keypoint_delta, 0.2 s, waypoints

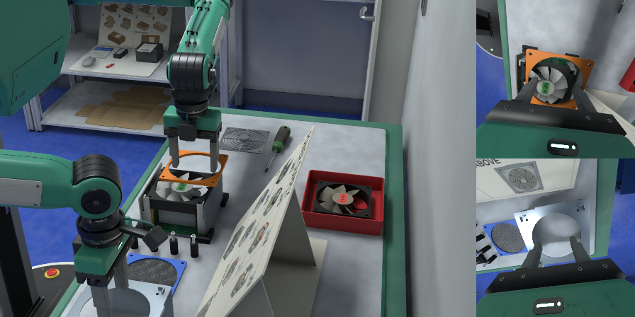R -199 676 705, 1 100 0, -22 0 -98, 58. L -94 669 1095, 0 100 0, 98 0 -21, 73. Base. Camera 795, 0 52 86, 100 0 0

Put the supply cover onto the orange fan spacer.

R500499500 L475504476504500497496500499 B500500500
